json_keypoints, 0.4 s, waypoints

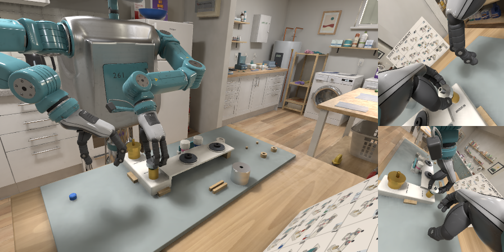R 433 -262 142, 1 1 -100, 64 76 1, 54, tips 15 12 124, 23 82 125, 7 82 125. L 475 -135 108, 3 0 -100, -100 9 -3, 33, tips 16 -22 124, 24 -70 125, 6 -70 126. Base. Camera 898 -439 436, -63 67 -39, 71 70 5
{"right": {"points": [432.2, -263.1, 261.9, 409.5, -290.3, 141.4, 457.5, -233.5, 142.5], "thumb": [15.4, 12.5, 124.0], "index": [23.5, 81.7, 125.1], "middle": [6.8, 81.9, 125.4]}, "left": {"points": [471.3, -134.8, 227.9, 448.3, -132.6, 107.2, 500.9, -137.4, 108.6], "thumb": [15.6, -22.2, 124.1], "index": [23.9, -70.3, 125.4], "middle": [6.0, -69.6, 125.7]}, "base": [0.0, 0.0, 0.000]}

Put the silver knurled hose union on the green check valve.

{"right": {"points": [432.3, -263.2, 261.6, 409.6, -290.5, 141.1, 457.6, -233.6, 142.2], "thumb": [15.6, 12.7, 124.0], "index": [24.2, 81.6, 125.1], "middle": [6.8, 81.8, 125.4]}, "left": {"points": [471.3, -134.1, 219.6, 455.6, -132.5, 99.2, 493.6, -136.0, 100.2], "thumb": [16.2, -32.5, 121.9], "index": [23.1, -64.7, 124.3], "middle": [6.0, -64.1, 124.2]}, "base": [0.0, 0.1, 0.000]}
